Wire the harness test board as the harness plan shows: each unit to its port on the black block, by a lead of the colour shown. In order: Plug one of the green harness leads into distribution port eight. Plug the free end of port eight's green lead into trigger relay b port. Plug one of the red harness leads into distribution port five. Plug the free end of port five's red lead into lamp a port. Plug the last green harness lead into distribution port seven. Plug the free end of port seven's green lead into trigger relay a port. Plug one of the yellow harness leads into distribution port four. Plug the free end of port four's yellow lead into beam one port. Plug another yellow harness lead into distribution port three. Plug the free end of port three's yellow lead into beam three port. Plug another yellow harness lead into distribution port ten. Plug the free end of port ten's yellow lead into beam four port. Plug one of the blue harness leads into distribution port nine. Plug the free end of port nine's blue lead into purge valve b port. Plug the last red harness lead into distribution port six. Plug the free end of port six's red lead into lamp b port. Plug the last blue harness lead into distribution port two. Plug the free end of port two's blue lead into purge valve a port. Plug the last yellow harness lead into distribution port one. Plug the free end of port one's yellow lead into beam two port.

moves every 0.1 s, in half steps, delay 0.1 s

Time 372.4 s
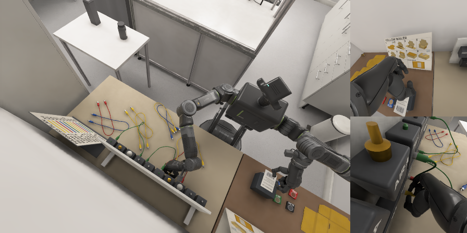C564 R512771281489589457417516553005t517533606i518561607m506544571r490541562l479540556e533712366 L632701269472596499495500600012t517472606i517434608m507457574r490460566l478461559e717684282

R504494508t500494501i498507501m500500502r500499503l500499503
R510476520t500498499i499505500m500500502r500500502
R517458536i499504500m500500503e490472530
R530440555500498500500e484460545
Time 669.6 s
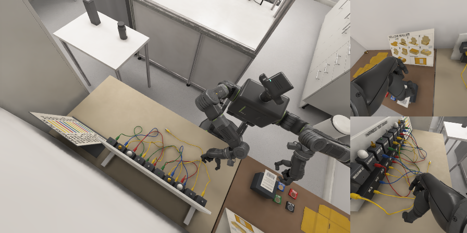C564 R566743293483586452419515556049t502491619i517567608m506543574r490541566l479539559e556685366 L638701277472596498493500600012t517472607i517434608m506457574r490460566l479461559e724680295

Rt498489498
Rt498491497
Rt499493497
R500490506502496501500t499493497
R497480514504488501500
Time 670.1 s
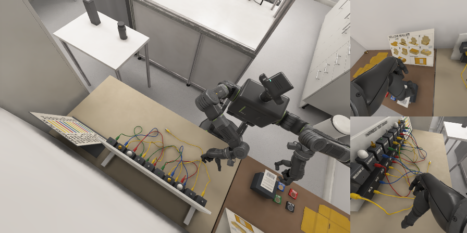C564 R566743293483586452419515556063t500477616i517567608m506543574r490541566l479539559e556684366 L638701277472596498493500600012t517472607i517434608m506457574r490460566l479461559e724680295

R495464521506476502500
R494454530508468503500
R495448532509462505500
R495446534509462505500t500495497
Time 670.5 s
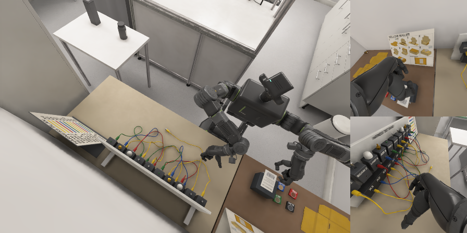C564 R566737297489588453411512543062t500478617i517567608m506543574r490541566l479539559e552681374 L638701277472596498493500600012t517472607i517434608m506457574r490460566l479461559e724680295

R493444532509460505500
R493444532511460506500
R493444533511460506500
R495446534511460506500
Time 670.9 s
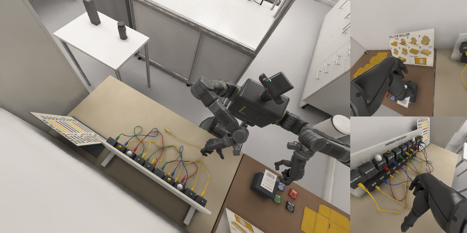C564 R565727303498591458402506519067t500473614i517567608m506543574r490541566l479539559e547677385 L638701277472596498493500600012t517472607i517434608m506457574r490460566l479461559e724680295

R495444534509460503500
R495444534509460503500
R495444534509460505500e486494554
R496442537511460506500e488494553
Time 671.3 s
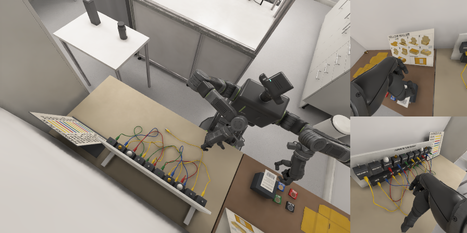C564 R564716309506593464400503493067t500473614i517567608m506543574r490541566l479539559e543677396 L638701277472596498493500600012t517472607i517434608m506457574r490460566l479461559e724680295

R496440541511462506500e488496553
R494440547509464505500e486502552
R494444549507468504500e487504550
R494454547505476504500e489504543
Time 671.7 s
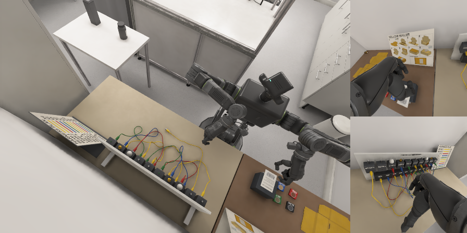C564 R563706317510595472405501469067t500473614i517567608m506543574r490541566l479539559e541676406 L638701277472596498493500600012t517472607i517434608m506457574r490460566l479461559e724680295

R497468535504486501500e494502530
R499482521
R499492508500498500500
R501496503
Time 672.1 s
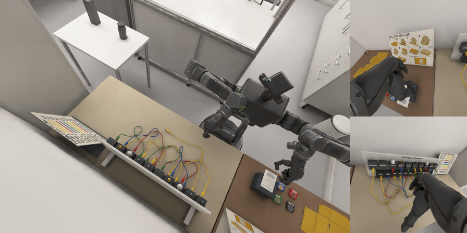C564 R562700323512596475408501460067t500473614i517567608m506543574r490541566l479539559e540677410 L638701277472596498493500600012t517472607i517434608m506457574r490460566l479461559e724680295

hold
hold
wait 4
R502500501
hold
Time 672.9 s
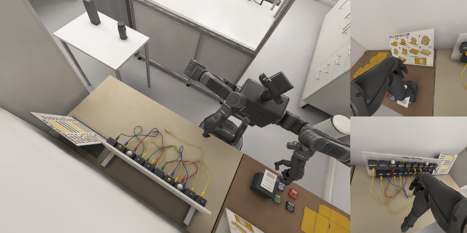C564 R562700323511596474408500460067t500473614i517567608m506543574r490541566l479539559e540677410 L638701277472596498493500600012t517472607i517434608m506457574r490460566l479461559e724680295

hold
hold
B500499500
B501493500
B503480500
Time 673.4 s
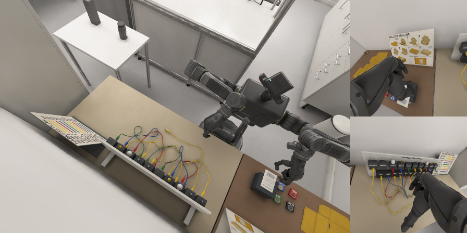C564 R562700323511596475408500460067t500473614i517567608m506543574r490541566l479539559e539677410 L638701277472596498493500600012t517472607i517434608m506457574r490460566l479461559e723680295

B506466500
B508453499
R489500507 B510444499
B511439499
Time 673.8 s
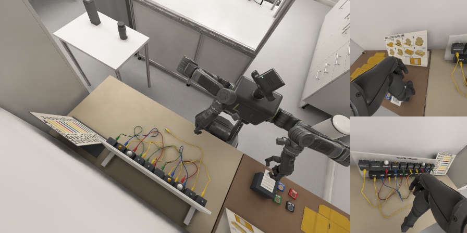C564 R545701330511596474408500460067t500473614i517567608m506543574r490541566l479539559e523677418 L621701284472596498493500600012t517472607i517434608m506457574r490460566l479461559e706680301

B511438500
B510441500
B508448500
B507458499
